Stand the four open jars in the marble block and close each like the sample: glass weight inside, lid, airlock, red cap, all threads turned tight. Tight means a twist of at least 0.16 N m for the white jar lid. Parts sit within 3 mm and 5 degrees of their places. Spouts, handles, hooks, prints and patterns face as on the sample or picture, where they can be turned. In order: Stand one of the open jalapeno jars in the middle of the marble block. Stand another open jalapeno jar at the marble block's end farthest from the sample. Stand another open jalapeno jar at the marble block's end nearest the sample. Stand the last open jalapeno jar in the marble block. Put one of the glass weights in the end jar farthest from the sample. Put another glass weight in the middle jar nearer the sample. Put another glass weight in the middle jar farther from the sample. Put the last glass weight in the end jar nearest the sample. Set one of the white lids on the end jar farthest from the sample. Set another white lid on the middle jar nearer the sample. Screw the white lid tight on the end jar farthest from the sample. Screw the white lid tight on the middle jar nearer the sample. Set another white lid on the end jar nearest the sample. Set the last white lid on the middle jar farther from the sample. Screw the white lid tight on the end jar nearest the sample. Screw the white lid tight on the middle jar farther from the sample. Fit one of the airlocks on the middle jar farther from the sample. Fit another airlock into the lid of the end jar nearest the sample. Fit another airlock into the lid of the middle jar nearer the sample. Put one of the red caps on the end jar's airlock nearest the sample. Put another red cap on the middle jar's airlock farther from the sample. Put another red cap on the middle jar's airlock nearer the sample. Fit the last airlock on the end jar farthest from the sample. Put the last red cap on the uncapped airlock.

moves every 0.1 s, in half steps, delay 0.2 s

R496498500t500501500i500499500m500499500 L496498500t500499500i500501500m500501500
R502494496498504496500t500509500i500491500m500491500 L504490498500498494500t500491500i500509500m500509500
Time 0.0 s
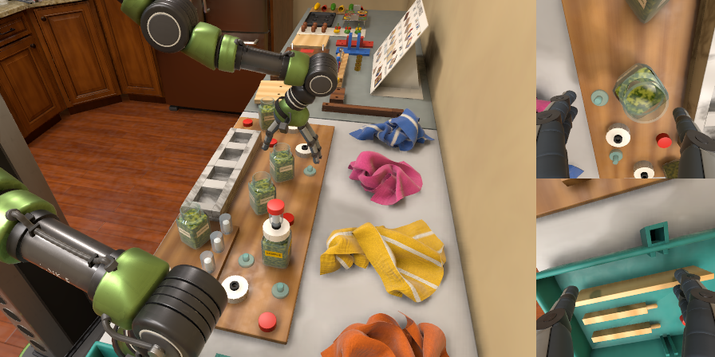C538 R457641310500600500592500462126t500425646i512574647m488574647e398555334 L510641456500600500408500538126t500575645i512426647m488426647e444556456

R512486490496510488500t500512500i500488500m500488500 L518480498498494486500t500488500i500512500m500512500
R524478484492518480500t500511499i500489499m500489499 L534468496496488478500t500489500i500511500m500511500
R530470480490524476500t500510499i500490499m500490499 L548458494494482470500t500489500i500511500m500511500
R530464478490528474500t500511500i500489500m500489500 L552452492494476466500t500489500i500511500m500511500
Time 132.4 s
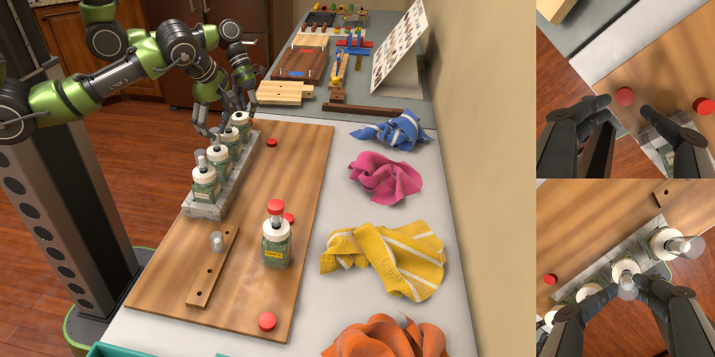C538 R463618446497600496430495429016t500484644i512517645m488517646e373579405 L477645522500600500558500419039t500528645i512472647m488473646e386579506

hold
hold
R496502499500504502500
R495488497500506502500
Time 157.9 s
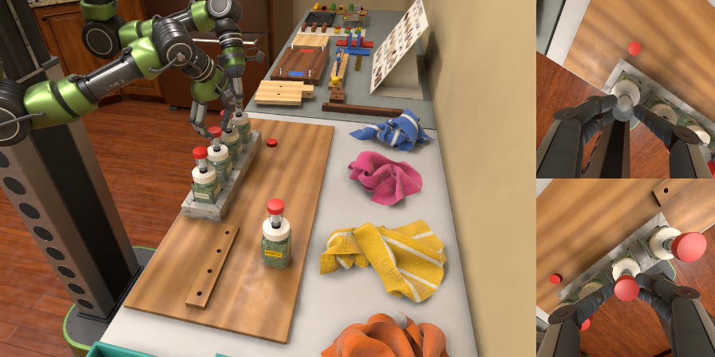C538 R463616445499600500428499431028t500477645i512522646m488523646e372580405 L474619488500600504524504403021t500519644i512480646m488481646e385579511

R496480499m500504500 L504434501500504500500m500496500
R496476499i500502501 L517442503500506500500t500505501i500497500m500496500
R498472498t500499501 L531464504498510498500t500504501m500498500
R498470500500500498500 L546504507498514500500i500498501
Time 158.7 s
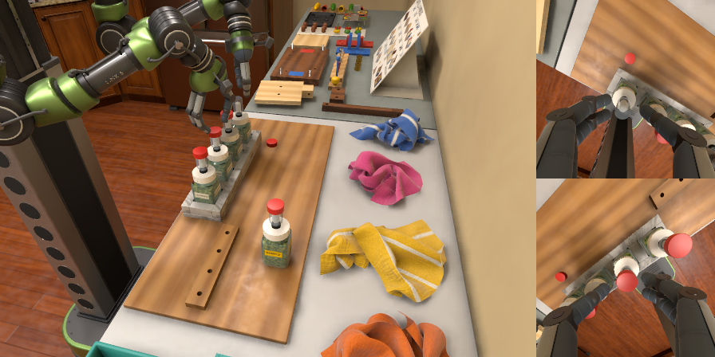C538 R463610445499600499427499431043t500470646i512529647m488529646e373579405 L481611489500600503517503401038t500528645i512473647m488473646e395580510

R498488500 L561616508498518498500
R496492499 L546610507498514498500
L531600504498510498500
L517580503
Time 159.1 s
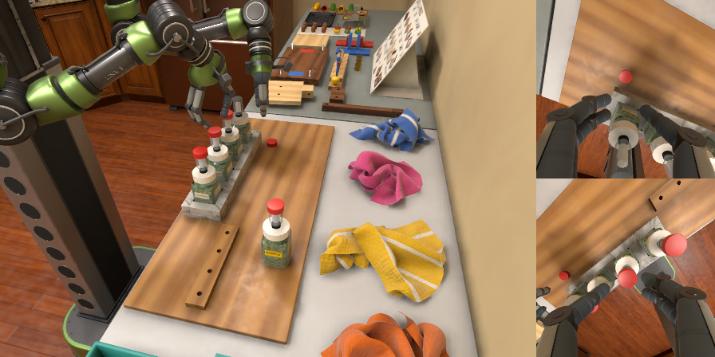C538 R463607445500600499427500431043t500470646i512529647m488529646e373579405 L492628490500600501505501400038t500528645i512472647m488473646e405579510

L506558501
L502536500
hold
hold
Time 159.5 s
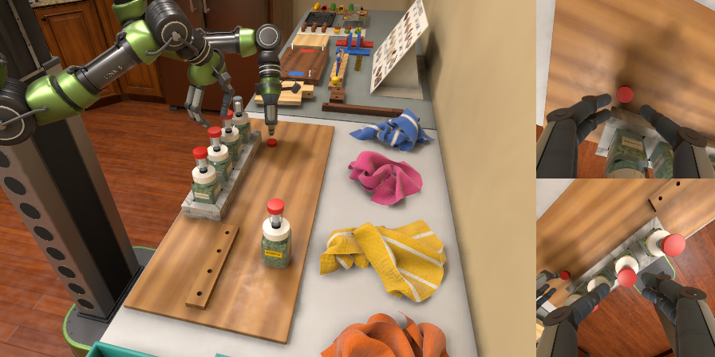C538 R463607445500600499427500431043t500470646i512529647m488529646e373579405 L497643491500600500501500400038t500528645i512472647m488473646e411578510

hold
hold
L498516500
R498498500 L500534500
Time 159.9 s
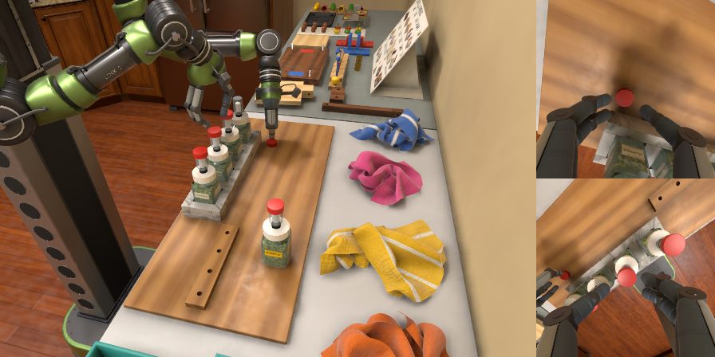C538 R463607445500600499427500431043t500470646i512529647m488529646e373579405 L497645491500600500501500400038t500528645i512472647m488473646e411578510

L500548500
L500550498t500496500i500505500m500504500
L498542498t500495500i500506500
L498530498t500495500i500506499m500504500
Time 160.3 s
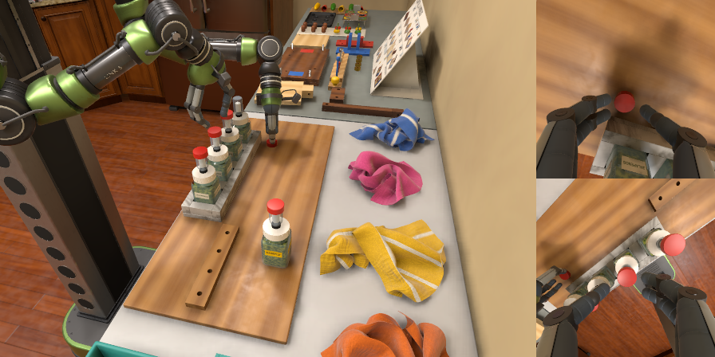C538 R463607445500600499427500431043t500470646i512529647m488529646e373579405 L497651491500600500501500400038t500528645i512473647m488473646e412578510

Lt500495500i500506499m500504500
L498506500t500495500i500505500m500504500
Lt500499500i500501500m500501500
Lt500492497i500505498m500505498
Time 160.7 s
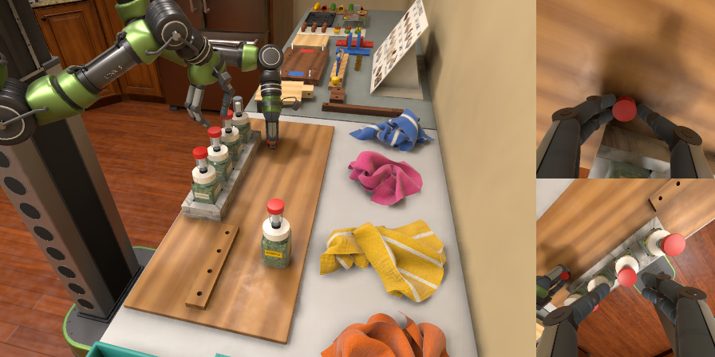C538 R463607445500600499427500431043t500470646i512529647m488529646e373579405 L497655491500600500501500400027t500523646i512479647m488477647e413578510

L498504500502502500500t500485494i500510496m500510496
Lt500481492i500514495m500514495
hold
L498500500500500500500t500483494m500514496
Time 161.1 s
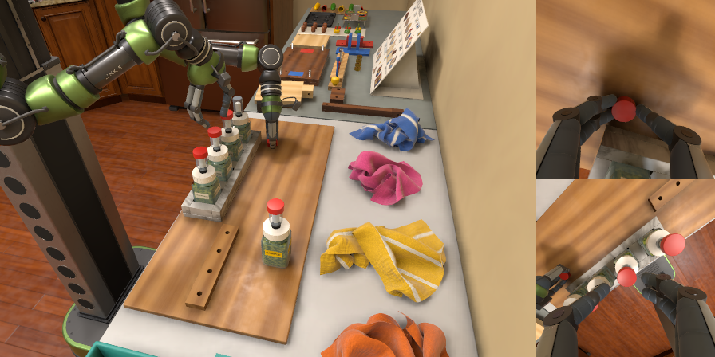C538 R463607445500600499427500431043t500470646i512529647m488529646e373579405 L497655491500600500501500400025t500521644i512480646m488478646e413578510

L498490500
L496474501
L498444498
L496414499
L498388498
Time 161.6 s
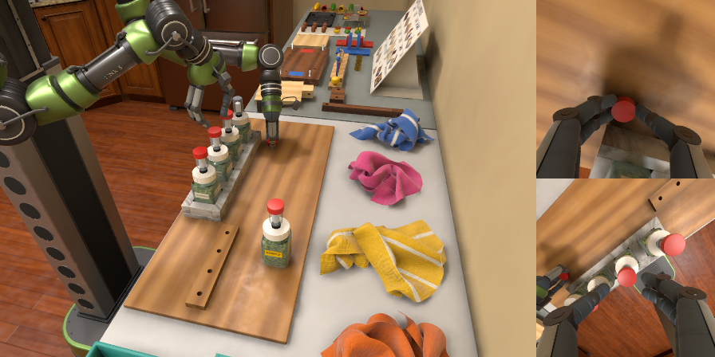C538 R463607445500600499427500431043t500470646i512529647m488529646e373579405 L497654491500600500500500400024t500520644i512480646m488478646e413578510

L496374499
L494366499
L489364498500498500500
L477372498500494500500
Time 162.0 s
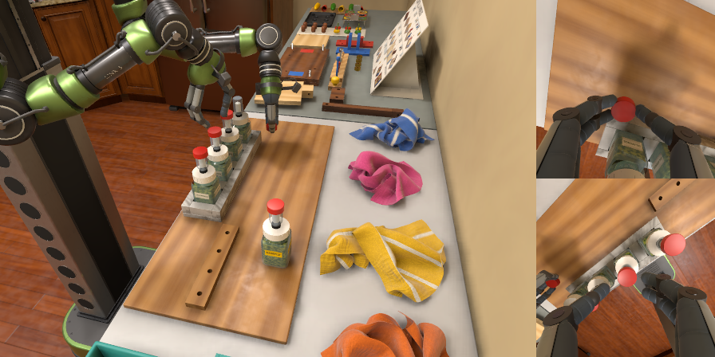C538 R463607445500600499427500431043t500470646i512529647m488529646e373579405 L497636491501600500500500400024t500520644i512480646m488478646e410578510

L458384496500488502500
L435408492502480502500
L412436489502472502500
L402466487502470500500
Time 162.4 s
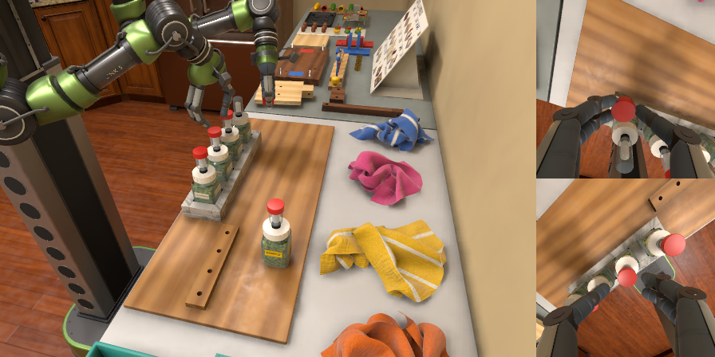C538 R463607445500600499427500431043t500470646i512529647m488529646e373579405 L494615490501600500505500400024t500520644i512480646m488478646e406579510

L404486488500470500500
L423500491500476500500
L448510494500484502500
L471514496500490502500
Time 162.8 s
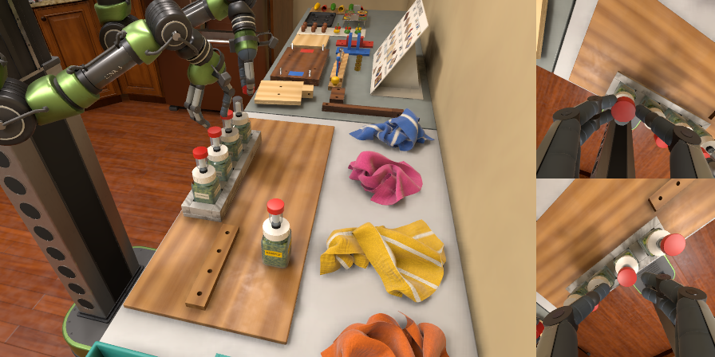C538 R463607445500600499427500431043t500470646i512529647m488529646e373579405 L480610489501600501519501402024t500520644i512480646m488478646e394580510

hold
hold
hold
hold
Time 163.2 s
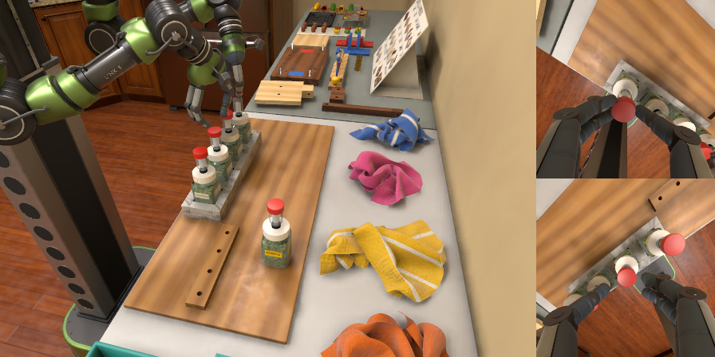C538 R463607445500600499427500431043t500470646i512529647m488529646e373579405 L474611488500600501526501404024t500520644i512480646m488478646e386579511

hold
hold
hold
L500504498
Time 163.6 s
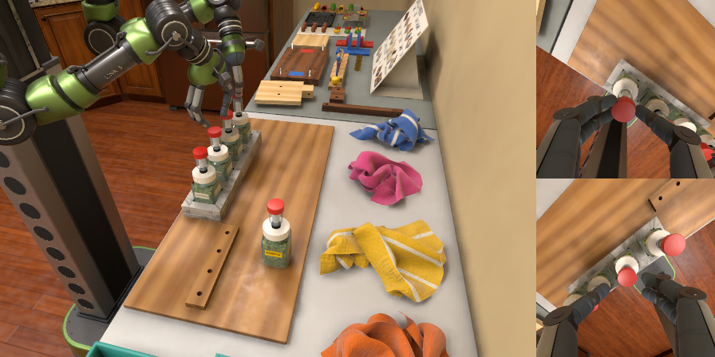C538 R463607445500600499427500431043t500470646i512529647m488529646e373579405 L474611488500600501527501404024t500520644i512480646m488478646e386579511

L502508498
L500512498
L500514498
L498514498
